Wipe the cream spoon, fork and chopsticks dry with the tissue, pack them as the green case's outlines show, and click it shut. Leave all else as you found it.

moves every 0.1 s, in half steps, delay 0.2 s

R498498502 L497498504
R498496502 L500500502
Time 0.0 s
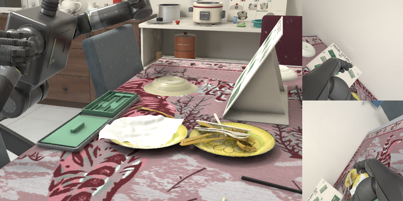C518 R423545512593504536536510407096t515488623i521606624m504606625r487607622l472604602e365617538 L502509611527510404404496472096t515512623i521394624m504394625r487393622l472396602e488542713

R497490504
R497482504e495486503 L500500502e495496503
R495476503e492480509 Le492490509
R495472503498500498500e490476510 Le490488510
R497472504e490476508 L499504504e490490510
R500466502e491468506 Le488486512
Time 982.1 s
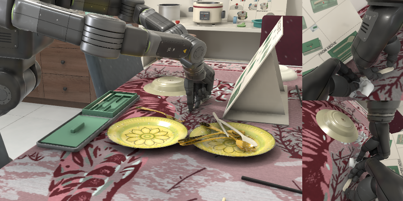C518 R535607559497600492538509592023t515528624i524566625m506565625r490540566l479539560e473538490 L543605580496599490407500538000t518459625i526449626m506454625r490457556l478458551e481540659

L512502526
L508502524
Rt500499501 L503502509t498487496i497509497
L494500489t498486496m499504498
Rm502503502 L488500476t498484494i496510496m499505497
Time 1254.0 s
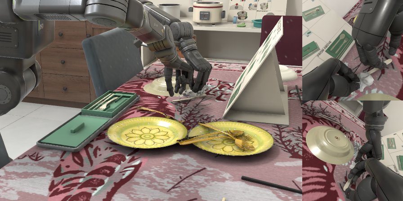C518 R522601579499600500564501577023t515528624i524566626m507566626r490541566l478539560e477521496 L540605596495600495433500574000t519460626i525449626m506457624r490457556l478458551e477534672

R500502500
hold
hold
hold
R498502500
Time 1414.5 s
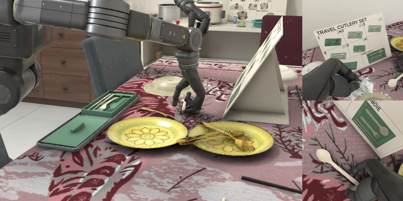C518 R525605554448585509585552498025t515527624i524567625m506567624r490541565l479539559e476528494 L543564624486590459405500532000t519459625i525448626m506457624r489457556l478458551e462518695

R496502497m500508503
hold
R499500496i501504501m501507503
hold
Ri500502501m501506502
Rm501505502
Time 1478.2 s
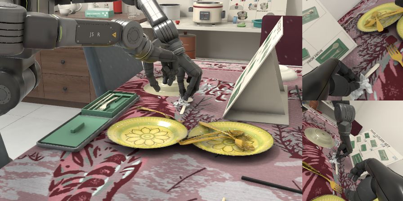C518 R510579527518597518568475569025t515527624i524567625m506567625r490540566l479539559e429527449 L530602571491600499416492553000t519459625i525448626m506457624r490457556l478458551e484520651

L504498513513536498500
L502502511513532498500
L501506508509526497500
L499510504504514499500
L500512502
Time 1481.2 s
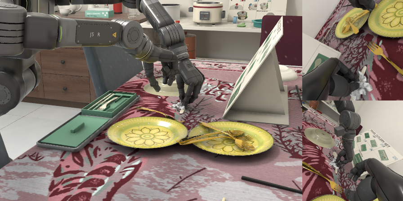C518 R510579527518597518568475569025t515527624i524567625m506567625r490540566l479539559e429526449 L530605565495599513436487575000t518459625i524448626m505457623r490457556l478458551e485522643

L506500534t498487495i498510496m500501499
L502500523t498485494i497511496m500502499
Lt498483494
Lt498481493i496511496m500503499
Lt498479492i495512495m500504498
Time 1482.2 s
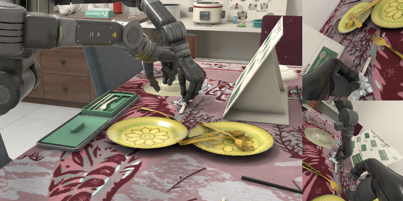C518 R510579527518597518568475569025t515527624i524567625m506567625r490540566l479539559e429527449 L531605572494599513436487575000t519460625i525448626m507457624r490457556l478458551e485522648

L498502502
L491502480
L488502467
L488502465
L488502465e504498466
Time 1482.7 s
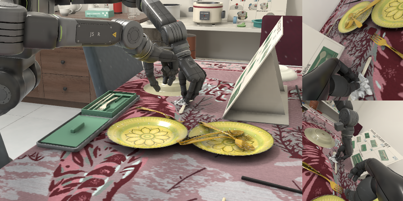C518 R510579527518597518568475569025t515527624i524567625m506567625r490540566l479539559e429527449 L531605570495599513436487575000t519460625i524448626m507457624r490457556l478458551e485523646

L488502465
L488502465
L488502465
L488502465
L490502466
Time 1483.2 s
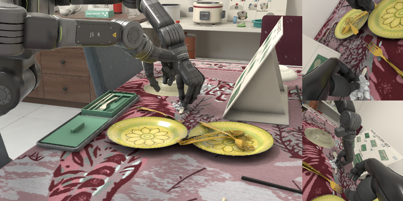C518 R510579527518597518568475569025t515527624i524567625m506567625r490540566l479539559e429527449 L529605561494599513436486575000t519460625i524448626m507457624r490457556l478458551e486523639

L490504466
L490504468
L493502481
L497500495
L501498514
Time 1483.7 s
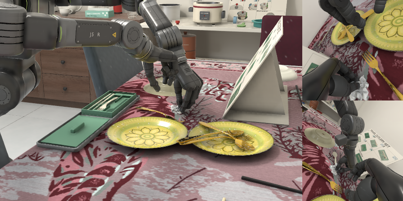C518 R510579527518597518568475569025t515527624i524567625m506567625r490540566l479539559e429527449 L526606552494599513436486575000t519460625i524448626m507457624r490457556l478458551e485525632

L505496529
L507496538e499488526
L507496538
L508496536
L508496536t497485494i497511496m499502498
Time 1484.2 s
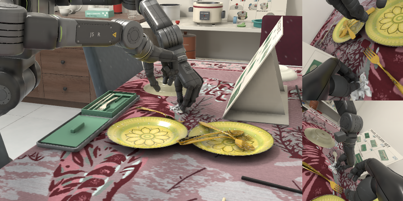C518 R510579527518597518568475569025t515527624i524567625m506567625r490540566l479539559e429526449 L528606559494599513436487575000t519460625i524448626m507457624r490457556l478458551e485523637

L509496538t497486495i497510496m499501499
L507496538t497485495i497511496m499502499
L506496536t497483494m499503499
L508498536t498481493i496512495m500504498
L507500538t497483494i496511496m500503499
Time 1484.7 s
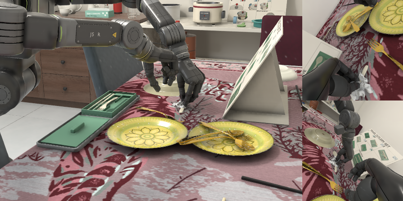C518 R510579527518597518568475569025t515527624i524567625m506567625r490540566l479539559e429527449 L530605568495599513436487575000t519460625i525448626m505457623r490457556l478458551e485523645

L506500536t497488496i497509497m500500499
L503494527t497487495m499502499
L501486514t497485494i496510496
L499474506t496489496i497508497m500501500e500480502
L498468502
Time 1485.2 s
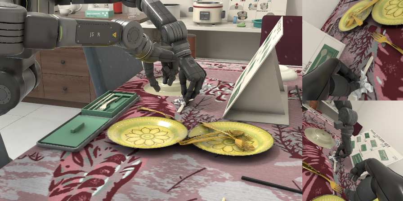C518 R510579527518597518568475569025t515527624i524567625m506567625r490540566l479539559e429527449 L532604575494599513436487575000t519460625i525449626m506457623r490457556l478458551e484522650

L498464502t497487496
L499462506t497488496m500499500
L501456516496494501500
L503452529487486504500r499500500
L504452543481478507500
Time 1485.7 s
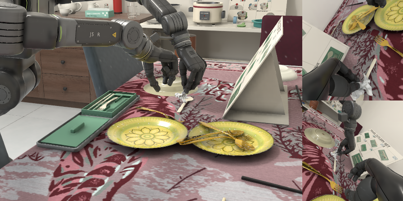C518 R510579527518597518568475569025t515527624i524567625m506567625r490540566l479539559e429527449 L532595576494599512434487574000t519461625i525449626m506458623r490457556l478458551e484516653

L508448556477474506500e477482569
L509446561474472508500e473484572
L508450560474472508500e472490568
L508452560474470508500
L506454556476472508500
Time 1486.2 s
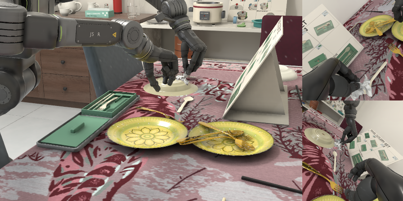C518 R510579527518597518568475569025t515527624i524567625m506567625r490540566l479539559e429527449 L534582588488599489420497559000t519461625i525450626m506458623r489457556l478458551e478513671

L502470535485484505500
L500488514494494501500
hold
hold
hold
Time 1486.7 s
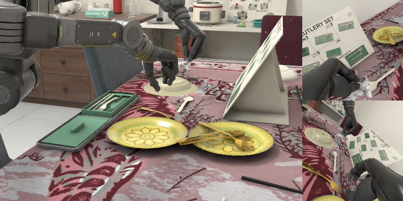C518 R510579527518597518568475569025t515527624i524567625m506567625r490540566l479539559e429527449 L535576595487596476412500548000t519461625i525450626m506458623r489457556l478458551e473512680

hold
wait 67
Rt499496501i499506502m500496498
Rt499485502i497519503m499484486
Rt499471501i495528501m499479470
Rt501467498i493531497m500482459
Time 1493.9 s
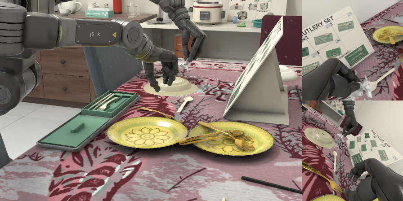C518 R510579527518597518568475569031t515522625i523574627m506561621r490540566l479539559e429527449 L535576595487596476412500548000t519461625i525450626m506458623r489457556l478458551e473512679

Rt501475497i494521496m501492465
Rm501497483
Rm500499494
Rm500500497
hold
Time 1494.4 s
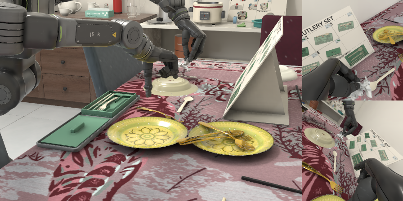C518 R510579527518597518568475569071t515488623i515605624m506543577r490540566l479539559e429527449 L535576595487596476412500548000t519461625i525450626m506458623r489457556l478458551e473512679

hold
R506502523497514506500t500505501i500499500m500500499 L500490510498498502500
R516506546494528511500t500511501i500494501 L501484518496496501500
R522506557494534513500t500515501i500489502 L502484523496494501500
R523506555494534511500t500513497i500486499 L502484523496494501500
R521506553492534511500t500511491i500486493 L500482520495494503500
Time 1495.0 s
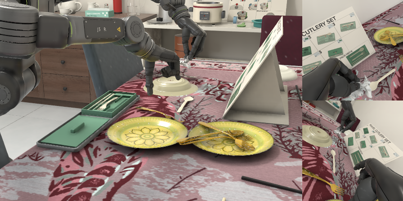C518 R513580534514598512579482558058t516498624i515599625m506543574r490540566l479539559e438528453 L536574598487596474411500546000t519461625i525450626m506458623r489457556l478458551e471512682

R521506553492536513500t500513483i499489488e578504553 L500482520495496503500
R521506554494536513500i500489484 L500482522495496503500
R521508553494536511500t500511490i501490489 L502480525494494501500
R519514552492534511500t501511496i502490494 L502480525494494501500
R519518550494534509500t501510499i501490499 L500480524495494503500
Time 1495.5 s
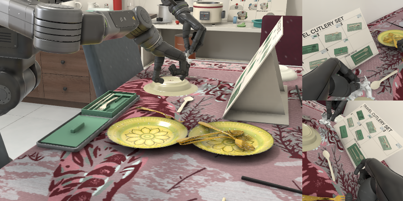C518 R518583547505600504595494531029t516516608i516577609m506543574r490540566l479539559e457530466 L537570603486594469409500542000t519461625i525450626m506458623r489457556l478458551e468512686

R518522546497532506500t501507500i501495500 L500482522495494503500
R515526541498528502500t500499500i500498499m500500499r500500499 L500482520496496501500e490492510
R515530541498526500500t500495500i501498500m500501500r499500500 L501482518496496501500e490494510
R515534539500526500500t500499500i500495500r499500500 L501482518496496501500
R513536539500528500500t500503500r500500501 L499486516496496501500
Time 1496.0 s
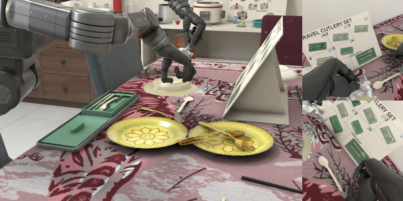C518 R523590559500600500600500504017t517524607i517569607m506543574r490540566l479539559e470534483 L537565609486592464407500538000t519461625i525450626m506458623r489457556l478458551e465511690

R514536537500528498500i500497500e526522561 L499486516498496502500
R513536539500526498500t501505500 L499484516498496502500
R514534537500526500500t500502499i500497499m500500499r500500499 L501482516496496501500
R514536537500526500500t500506498i501493497m500500497r500500497l500501498 L499482516496496501500
R514534535500526500500t500500499i500499500m500499500r500500499l500500501 L499484518
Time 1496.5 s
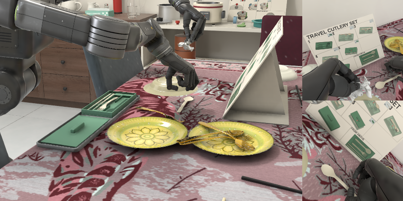C518 R527600569500600500598500480011t517528606i518564608m506544574r490540566l479539559e476541500 L538562614486591461406500534000t519461625i525450626m506458623r489457556l478458551e463511693

R508520522498516498500t501500501i500502501m500500501r500500501 L498488510
Rt500499501 L500494502
Rt500500501 L499496496500500500500
R496498497502500500500
L496498497
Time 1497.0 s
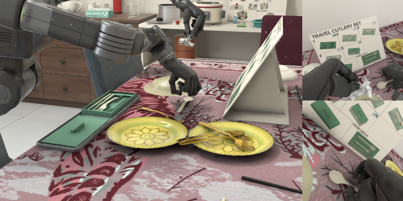C518 R529605574501600499595499468010t517529606i518564608m506544574r490540566l478539560e478545508 L538560616486590460406500533000t519461625i525450626m506458623r489457556l478458551e461511694

hold
hold
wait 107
R500510500
R500524500
R498528500500498500500
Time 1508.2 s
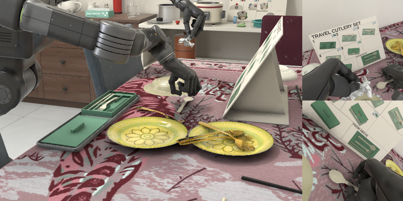C518 R529605574500600500595500468010t517530607i518564608m506544574r490540566l478539560e478545508 L538560616486590460406500533000t519461625i525450626m506458623r489457556l478458551e461511694

R498522500
R498518498
R498514498
hold
R498500500
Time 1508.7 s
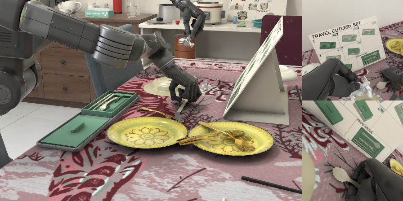C518 R529611575500600500595500469010t517530607i518564608m506544574r490540566l478539560e477549509 L538560616486590460406500533000t519461625i525450626m506458623r489457556l478458551e461511694

hold
Ri499501500
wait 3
Rt500505500i500496501
hold
Ri500495500
R498500498i501495500
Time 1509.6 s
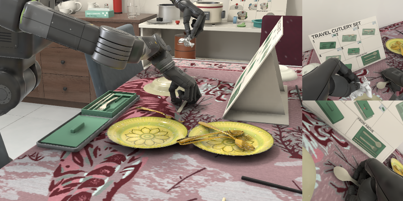C518 R530612575500600500595500469005t517533607i518562608m506544574r490540566l478539560e477549509 L538560616486590460406500533000t519461625i525450626m506458623r489457556l478458551e461511694

Rt500501500i501495500
Rt500501500i501495500
Rt500502500i500495500
Rt500499499i500499499
Rt500502498i500498498m500500498r500500498l501501498
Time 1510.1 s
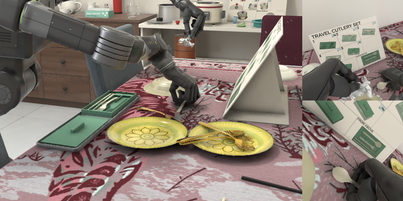C518 R530612575500600500595500469000t517535607i519556608m506544574r490540566l478539560e477549509 L538560616486590460406500533000t519461625i525450626m506458623r489457556l478458551e461511694

Rm500500497r500500497
Rt501504498i501497499m500500497l501500497
Rm500500497r500500497l501500497
Ri500497500m500500497r500500497
Rt500503499m500500497r500500497l500500498
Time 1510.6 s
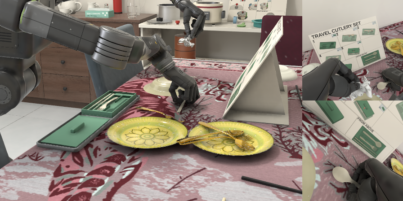C518 R530612575500600500595500469000t518536605i519556607m506544571r490540563l479539557e477549509 L538560616486590460406500533000t519461625i525450626m506458623r489457556l478458551e461511694

Ri500497500m500500497r500500497l500500498
Rt500502500i500498499m500500497l500500498
Ri500498499m500500497r500501498l500501498
Rt500502500m500501498
R499498496i500498500r500501499l500501499e504492503
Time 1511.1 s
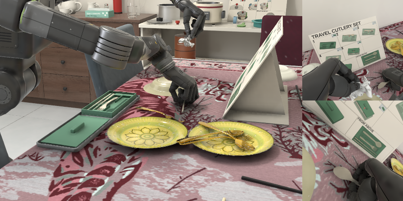C518 R530612575500600500595500469000t518538605i519553606m506544566r490540559l479540554e477549509 L538560616486590460406500533000t519461625i525450626m506458623r489457556l478458551e461511694

Rr500501499l500501499
Rt500502499
Rt500503499i500498499r499501499
hold
hold
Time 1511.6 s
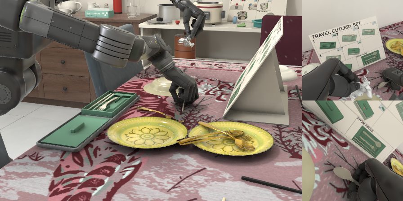C518 R530612574500600500595500469000t518539605i519552607m506545565r490541558l478541552e477548509 L538560616486590459406500533000t519461625i525450626m506458623r489457556l478458551e461511694

hold
R498492500
R498486500
R500480498
R498478498
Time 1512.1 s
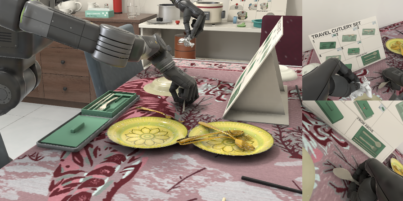C518 R530611574500600500595500469000t518539605i519552607m506545565r490542558l478541552e477547509 L538560616486590460406500533000t519461625i525450626m506458623r489457556l478458551e461511694

R498478500
R498480500
R498480498
R498480498
R498486500
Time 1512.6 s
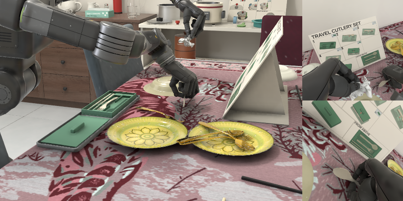C518 R530606574500600500595500469000t518539605i519552607m506545565r490542558l478541552e478545508 L538560616486590460406500533000t519461625i525450626m506458623r489457556l478458551e461511694

hold
R498496500
hold
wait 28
Rt501503499i500498500
hold
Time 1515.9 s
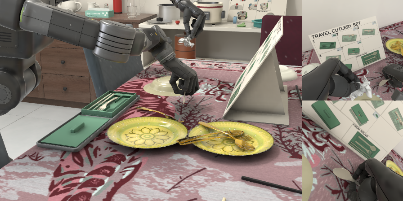C518 R530605574500600500595500469000t518539605i519552607m506545565r490542558l478541552e478545508 L538560616486590460406500533000t519461625i525450626m506458623r489457556l478458551e461511694

hold
Ri501497499
Rt501503499
hold
Ri500497498
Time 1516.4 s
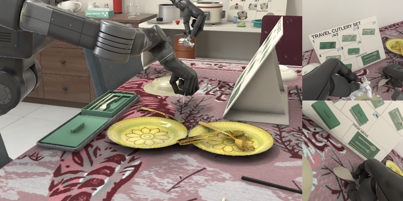C518 R530605574500600500595500469000t518540605i520552608m506545565r490542558l478541552e478545508 L538560616486590460406500533000t519461625i525450626m506458623r489457556l478458551e461511694

hold
hold
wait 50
Rt500502499i501496498
hold
hold
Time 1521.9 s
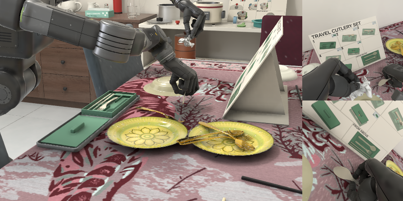C518 R530605574500600500595500469000t518540605i519552608m506545565r490542558l478541552e478545508 L538560616486590460406500533000t519461625i525450626m506457623r489457556l478458551e461511694

hold
hold
hold
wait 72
R498480498
R498464498
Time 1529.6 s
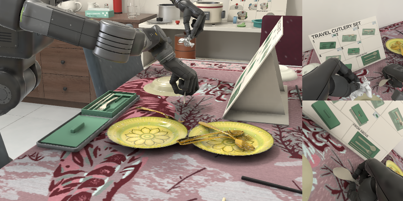C518 R530605574500600500595500469000t518540605i520551608m506545565r490542558l478541552e478545508 L538560616486590460406500533000t519461626i525450626m506457623r489457556l478458551e461511694

R498464498500498500500
R494476499498494500500
R492484499498482500500
R489484496498470500500e497482473
R485486493498464500500e494480464
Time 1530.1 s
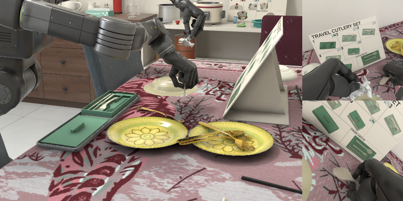C518 R529598575500600499597499475000t518540605i520551608m506545565r490542558l478541552e478541506 L538560616486590459406500533000t519461626i525450626m506457623r489457556l478458551e461511694

R481486495498462500500
R478490496498462500500
R476490496496462499500
R473492493496462499500
R471494493498462500500
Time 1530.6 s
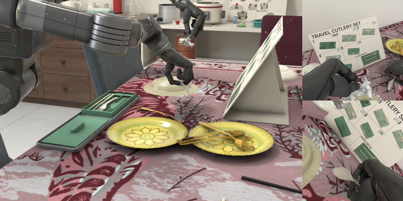C518 R524595574501600496600499508000t518540605i520551608m506545565r490542558l478541552e476538497 L538560616486590460406500533000t519461626i525450626m506457623r489457556l478458551e461511694

R473496493498462500500
R474496495498464500500e491484472
R476494496496462499500
R479494494496464501500
R479496494498464502500
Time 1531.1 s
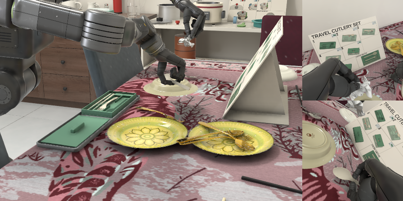C518 R518594572504600494591499542000t518540605i520551608m506545565r490542558l478541552e473534489 L538560616486590460406500533000t519461626i525450626m506457623r489457556l478458551e461512694

R478496496498462500500
R476496496498462500500
R477496494498462500500
R479496494498462500500
R478496496496462499500e494480487
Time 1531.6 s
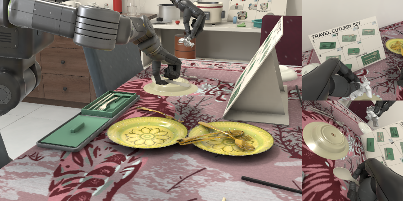C518 R513594571506600493572501570000t518540605i520551608m506545565r490542558l478541552e470532483 L538560616486590460406500533000t519461626i525450626m506457623r489457556l478458551e461512694

R476494496496464499500e496478491
R474496495498464502500
R475496493498462502500
R475498493498462500500
R474498495496462499500
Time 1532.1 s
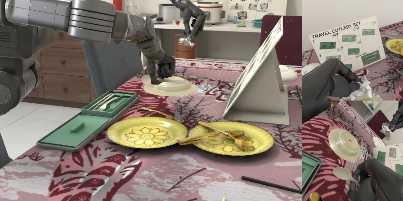C518 R507593570508599492544503590000t518540605i520551608m506545565r490542558l478541552e468527479 L538560616486590460406500533000t519461626i525450626m506457623r489457556l478458551e461511694

R474498495496462499500
R474500495498462500500
R475502493498462502500
R475502493496462499500e500496500
R475502493496462497500
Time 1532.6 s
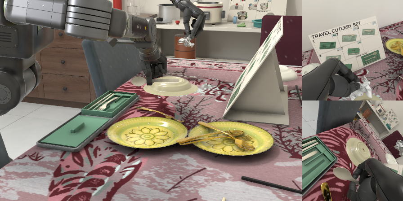C518 R501594569511599493511505599000t518540605i520551608m506545565r490542558l478541552e467526478 L538560616486590460406500533000t519461626i525450626m506457623r489457556l478458551e461511694

R474504495497462495500
R473506493497464495500
R475506493497464493500
R475506493497462493500
R473506493497462495500
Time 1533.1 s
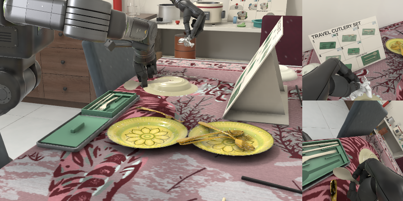C518 R495595568518598495478509597000t518540605i520551608m506545565r490542558l478541552e467527477 L538560616486590460406500533000t519461626i525450626m506457623r489457556l478458551e461511694

R471508493497464495500
R471510493497464493500e502500502
R471510493495462493500
R471508493495462493500
R469510492497464495500
